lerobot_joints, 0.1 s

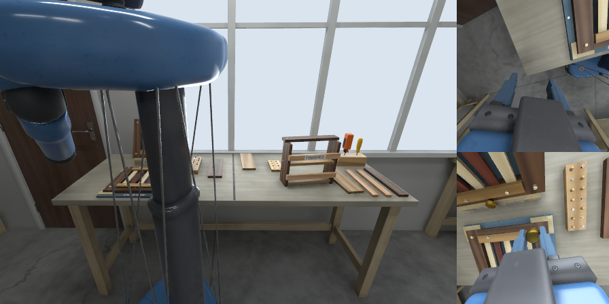R joints 39 -2 132 -2 -113 19, 356 -443 172, 22 -21 -95, -84 -54 -7, 29. L joints -20 45 74 0 -113 -69, 646 7 246, 10 -4 -99, -100 -1 -10, 63. Torso joints 749. Base. Camera -585 420 648, 47 -79 -38, -86 -51 0
{"right_j1.pos": 38.5, "right_j2.pos": -2.1, "right_j3.pos": 132.1, "right_j4.pos": -1.7, "right_j5.pos": -112.6, "right_j6.pos": 18.5, "right_grip.pos": 30, "left_j1.pos": -20.2, "left_j2.pos": 45.5, "left_j3.pos": 73.7, "left_j4.pos": 0.1, "left_j5.pos": -113.1, "left_j6.pos": -69.4, "left_grip.pos": 67, "t1.pos": 749.4, "forward.pos": 0.0, "left.pos": 0.0, "turn_left.pos": 0.0}

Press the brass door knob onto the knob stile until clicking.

{"right_j1.pos": 30.1, "right_j2.pos": -4.7, "right_j3.pos": 132.4, "right_j4.pos": -0.4, "right_j5.pos": -112.9, "right_j6.pos": 27.4, "right_grip.pos": 0, "left_j1.pos": -20.2, "left_j2.pos": 45.4, "left_j3.pos": 73.9, "left_j4.pos": 0.1, "left_j5.pos": -113.2, "left_j6.pos": -69.4, "left_grip.pos": 67, "t1.pos": 749.5, "forward.pos": 0.1, "left.pos": -0.2, "turn_left.pos": 0.0}
